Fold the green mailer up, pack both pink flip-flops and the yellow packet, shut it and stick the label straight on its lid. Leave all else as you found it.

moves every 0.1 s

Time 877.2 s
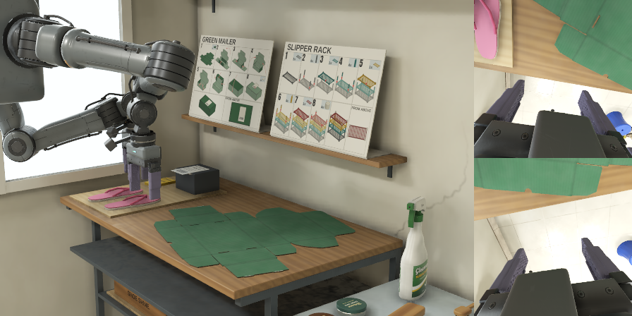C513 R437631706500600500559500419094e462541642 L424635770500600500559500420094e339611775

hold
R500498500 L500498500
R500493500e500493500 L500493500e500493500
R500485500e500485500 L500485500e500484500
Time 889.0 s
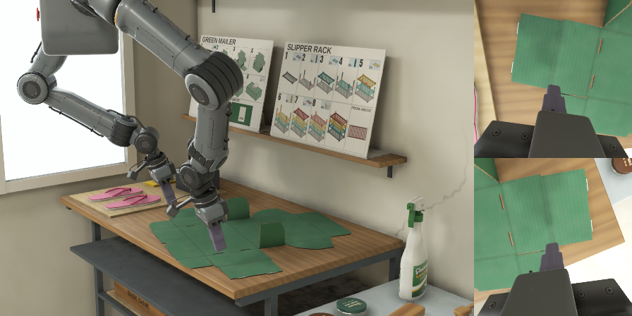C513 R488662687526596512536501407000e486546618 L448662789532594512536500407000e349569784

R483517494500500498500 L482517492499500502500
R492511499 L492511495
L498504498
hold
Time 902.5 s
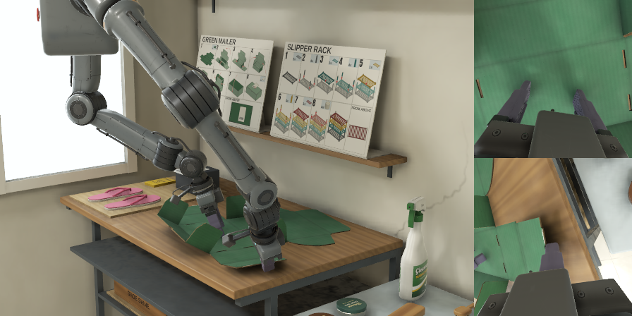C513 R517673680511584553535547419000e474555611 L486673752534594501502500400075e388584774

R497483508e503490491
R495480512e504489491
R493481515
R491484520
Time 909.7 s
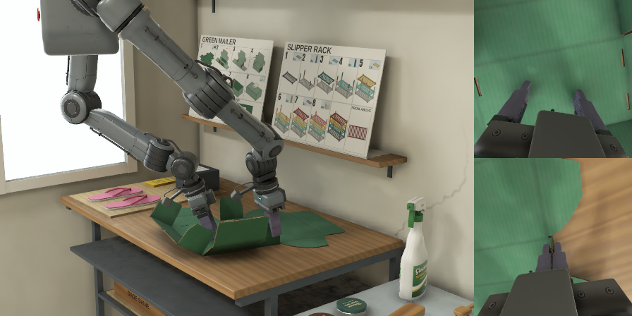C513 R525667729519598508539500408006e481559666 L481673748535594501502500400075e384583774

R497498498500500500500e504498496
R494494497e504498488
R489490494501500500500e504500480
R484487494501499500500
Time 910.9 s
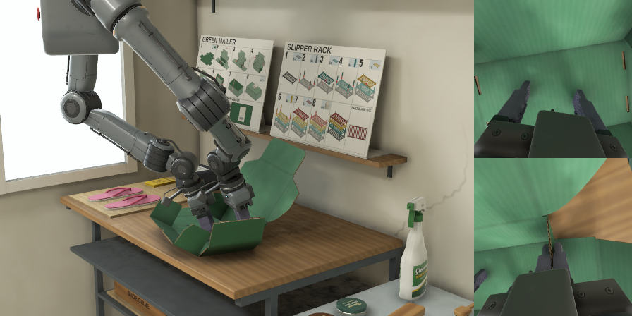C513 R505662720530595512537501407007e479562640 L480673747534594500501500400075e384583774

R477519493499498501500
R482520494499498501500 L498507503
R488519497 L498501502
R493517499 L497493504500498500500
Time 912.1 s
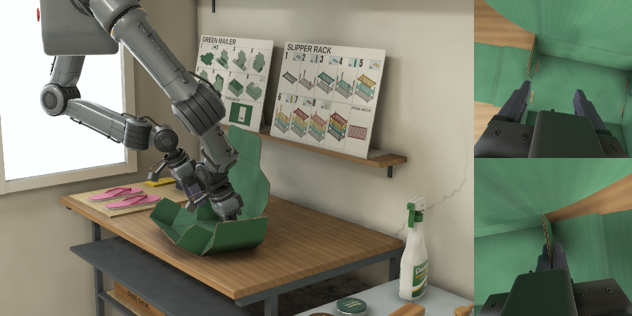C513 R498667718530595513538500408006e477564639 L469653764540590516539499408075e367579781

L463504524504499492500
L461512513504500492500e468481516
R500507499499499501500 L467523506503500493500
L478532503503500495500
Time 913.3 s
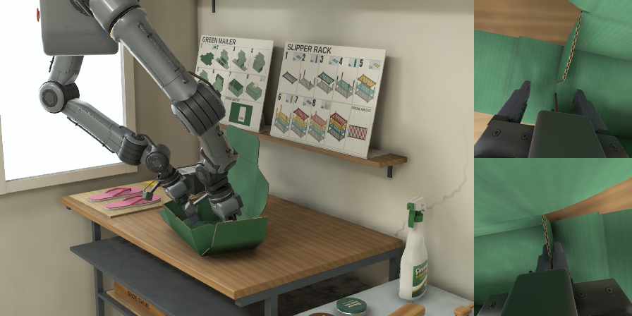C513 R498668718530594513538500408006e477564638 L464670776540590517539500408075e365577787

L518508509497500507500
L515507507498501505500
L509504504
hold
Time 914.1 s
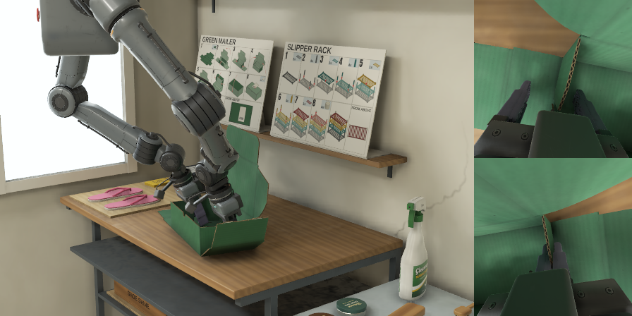C513 R498668718530594513539500408006e477564638 L470672778535593514539500408075e372579786

R498509499 L500501499500501500460
L500501498
L500501497
L500501497501500500460
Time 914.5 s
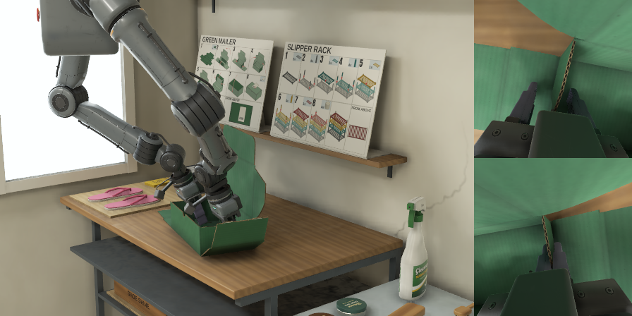C513 R498668717530594513538500408006e477564638 L470672777535593514538500407046e373580786

L500502499501500500460
L499503501500500500461
L499503501
L498505501
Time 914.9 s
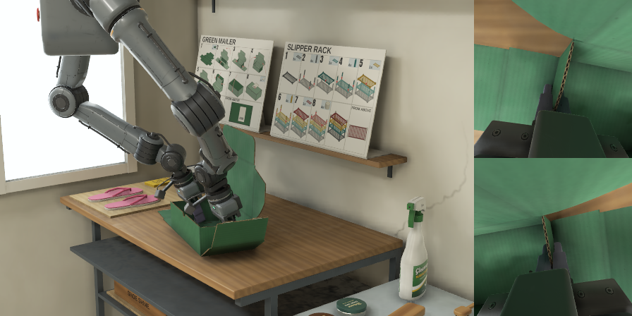C513 R498668717530594513538500408006e477564638 L471672777535593513538499407007e373580786

L498507500
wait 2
R500505500499500501540
R500503500499500501540
R500499500500499501540
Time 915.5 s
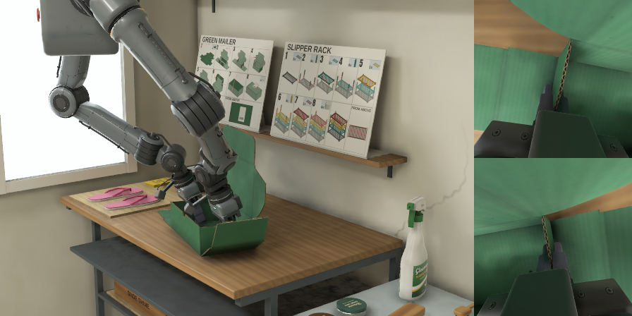C513 R498668717530594513538500408006e477564638 L471672777534593514538500408006e373580785

R500494500500499501540
R500485499499500501540
R500478499499500502528e504494493
R498467498499500508500e505493491
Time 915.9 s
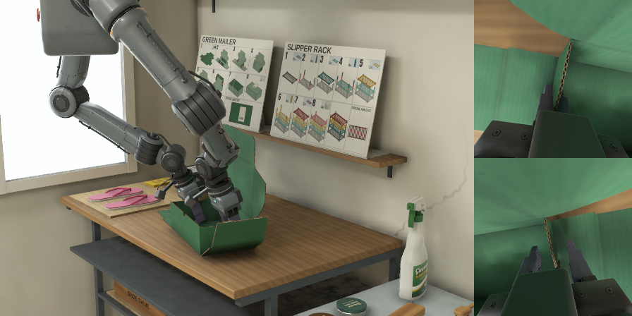C513 R497664717529595513539500408046e477563636 L471672777534593514538500408006e373580785

R497455496499500513500e505494493
R497449495498500516500e507493499
R499450491498500515500e511490502
R505461478500501510500
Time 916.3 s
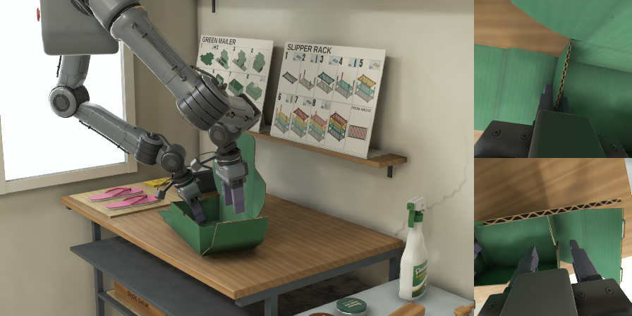C513 R497641715509599512538507408055e481559634 L471672777535593514538499408006e373580785

R511476463503501505500
R516490455505501499500
R519498453507501495500 L497508501501500500500
R519501451507501494500
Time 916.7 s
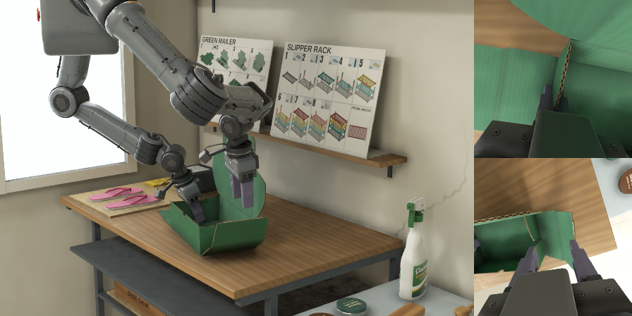C513 R502635699508598517537513408055e477553613 L471672777534593514538500408006e373580785

R520501451507502494500
R520504452508502494500
R518509456508501494500e477478460
R511525471509501497500e483491479
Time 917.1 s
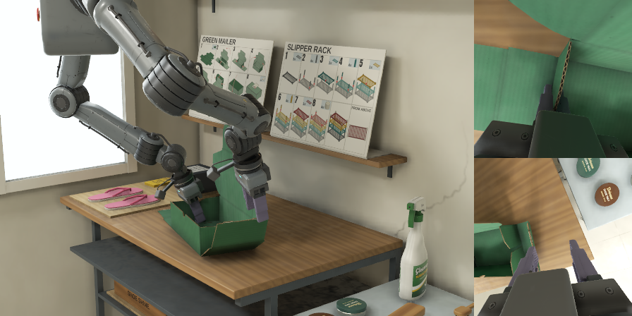C513 R512637676518594529537521409055e466544593 L471672777534593514538500408006e373580785

R504542489511501501500
R499551501511500503500
R496551507511500504500
R491541517509500504500
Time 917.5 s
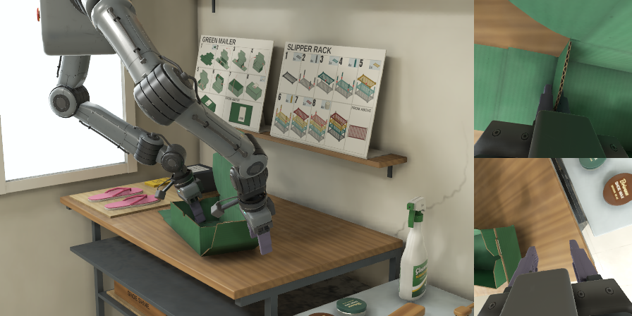C513 R513654674516589542536534413055e463551596 L471672777534593514538500408006e373580785

R487528526507500503500
R486511532
R484498533501501501500e500508510
R486486530499501500500e502502504
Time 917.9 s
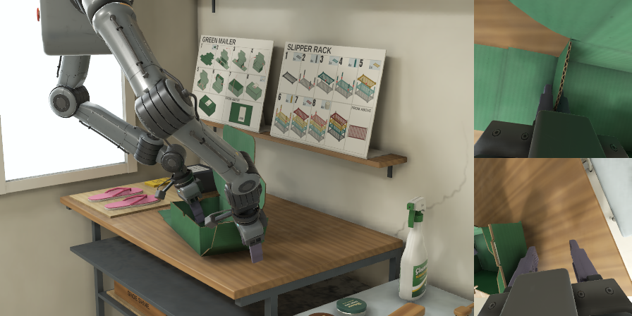C513 R507663687513586550534543416055e462558604 L471672777534593514538500408006e373580785

R489479524498500499500
R490480522498500499500
R489484524
R487488529
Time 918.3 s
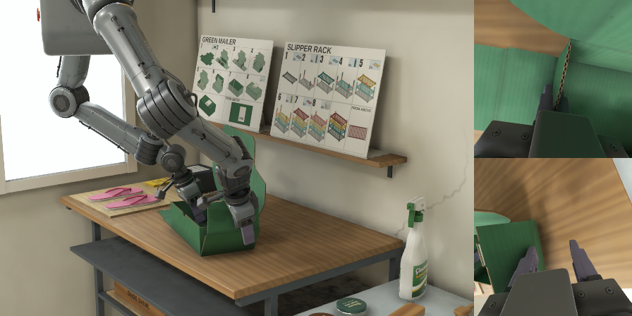C513 R502655698514587548534541415055e463559605 L471672777534593514538500408006e373580785

R486492531
R485496533
R486498532500499500500e503510519
R486501530498499499500e504510521
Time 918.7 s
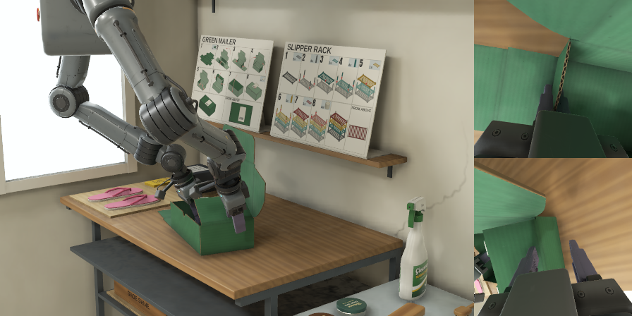C513 R497652712514587547534540415055e463563612 L471672777535593513538499407006e373580785

R486504529496500498500
R489510521492500497500
R494515511488500495500
R497518504485500494500
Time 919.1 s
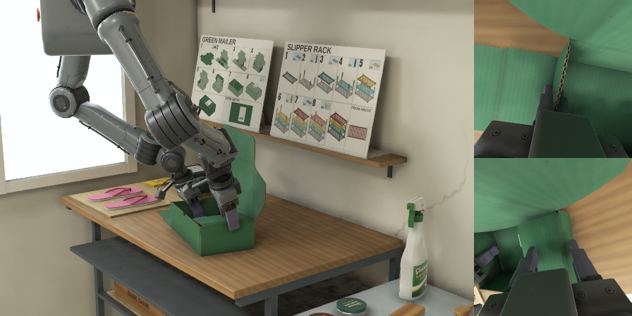C513 R493656721519591537536529411055e464568622 L471672777534593514538500408006e373580785

R498521500485500494500
R500521497486500494500
R501520494489500495500
R501512496494500498500
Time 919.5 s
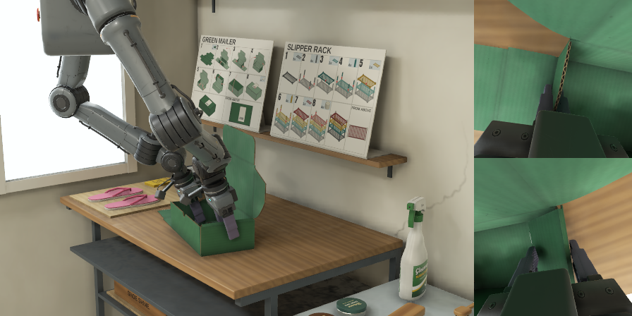C513 R493663721525595520538509408056e465571632 L471672777534593514538500408006e373580785

hold
R500500499499500500500
hold
hold
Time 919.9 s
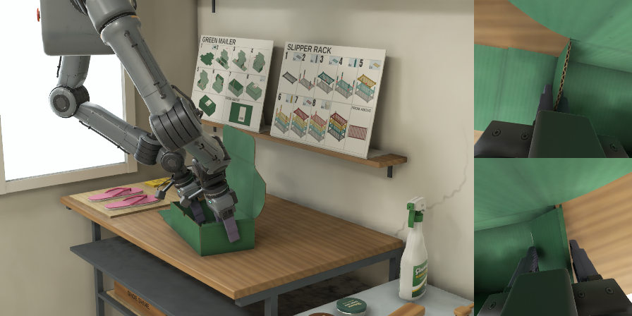C513 R493665720526595517538506408056e465571633 L471672777534593514538500408006e373580785

R500503497499500499464
R501506495498500499500
R502508493497500499500
R502508492496500498500e504498504
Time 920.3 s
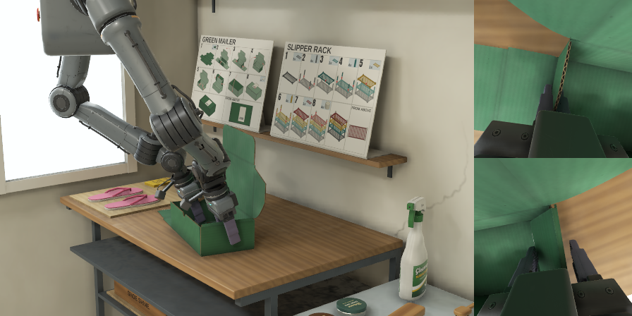C513 R494667719527595515538504407056e465571634 L471672777534593514538500408006e373580785

R501507493
R501505494
R502504492
R504504489
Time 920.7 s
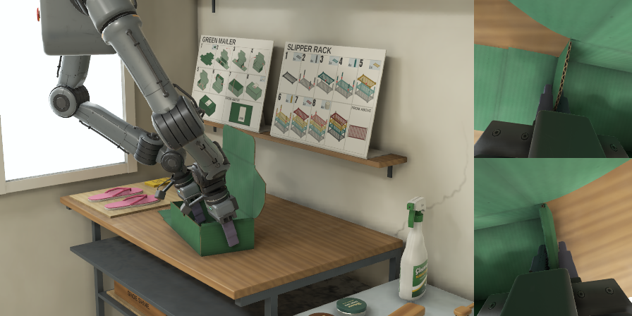C513 R495669717529595513538501407021e466571634 L471672777534593514538500408006e373580785

R504504488
R504505488
R503509488
R503513489
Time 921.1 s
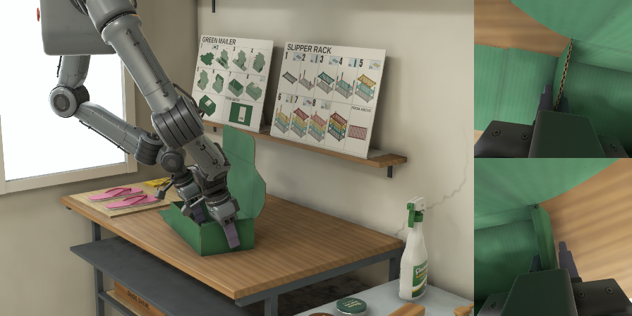C513 R495670716528595514538502407022e466570633 L471672777534593514538500408007e373580785

R502515489
R501515489
R500516489
R500517489
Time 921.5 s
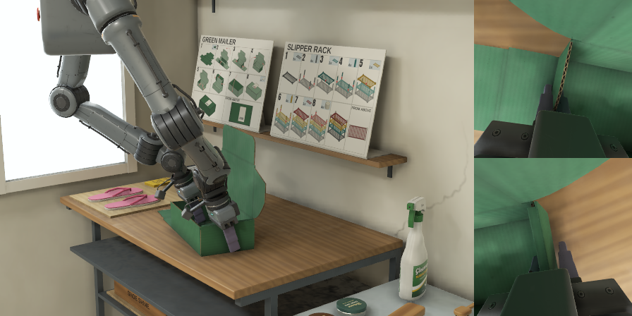C513 R495673716528595512538501407021e465571635 L471672777534593514538500408007e373580785

R499516489
R500517489
hold
R500516489
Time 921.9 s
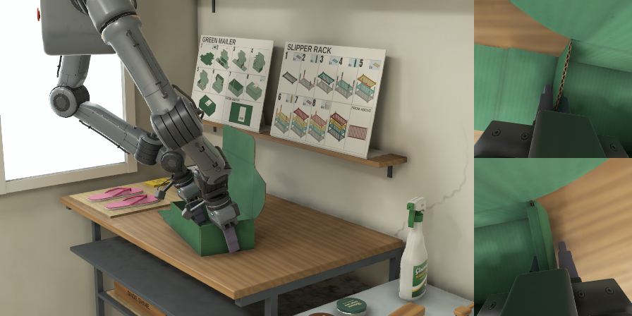C513 R495673716527596512538501407021e465571635 L471672777534593514538500408007e373580785

hold
hold
R500512494500500498479 L497505501500500500510
R499509498 L497504501
R499508501 L497502501
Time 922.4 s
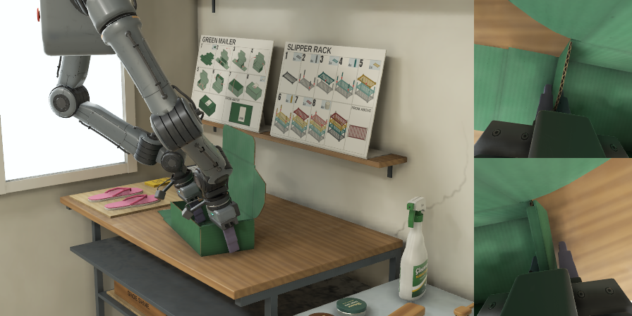C513 R495673715526596511538500407021e465572636 L471673777534593514538500408010e373580785

R498508502 L497499500
R500510499501503496500 L495493500
L493485499e490495508
R499510499 L490476499
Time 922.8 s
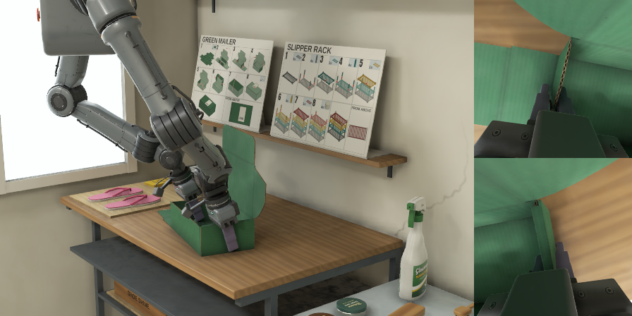C513 R495672716526596511538500407013e465572636 L469669777534593514538500408017e371579787

L490469497
L489465495
L490464498501500499500
L497474508507501497500
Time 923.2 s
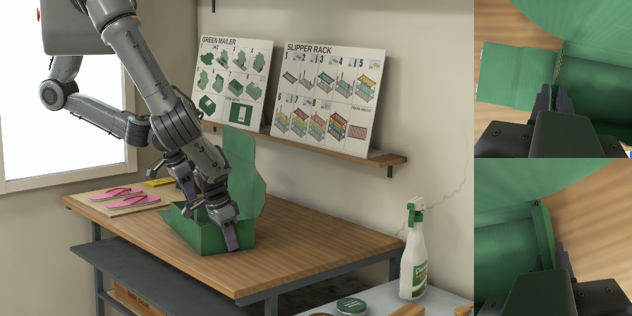C513 R495672716526596511538500407013e465572636 L465654776535592515538500408017e364575792

L503486517513501494500
L506491522516501492500
L505492521516502493500
L503494514510501496500e511501507
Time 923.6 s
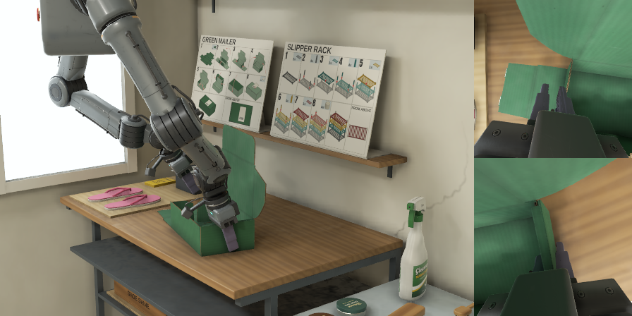C513 R495672716527596511538500407013e465572636 L467649784545583532537516408017e370574801

hold
hold
hold
L493504515497500502484
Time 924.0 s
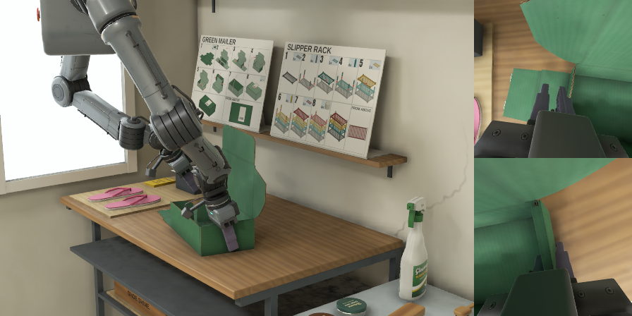C513 R495673716527596511538500407013e465572636 L467648785546582535537518409017e371574802

L487508530494499504500
L482509539492499506500
L482510539491499506500
L480510542491499506500
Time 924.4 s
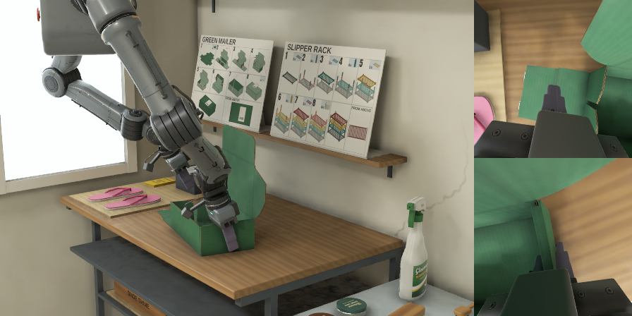C513 R495673716527596511538500407013e465572636 L462651798540587527537512408000e361566809

L480511541490500506500
L481515538490500507500
L483521534492499506500
L489529522495500504500
